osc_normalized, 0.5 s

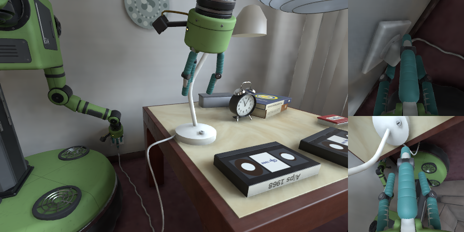R 477 -362 629, 2 42 -91, -6 -91 -42, 55. L 300 362 161, 0 42 -91, 86 -46 -21, 42. Camera 293 -716 690, 33 89 -32, 94 -35 0

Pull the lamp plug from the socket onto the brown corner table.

[0.000, 0.002, 0.000, 0.000, 0.000, 0.000, -0.07, 0.085, -0.063, 0.178, 0.000, 0.000, 0.000, 0.37]
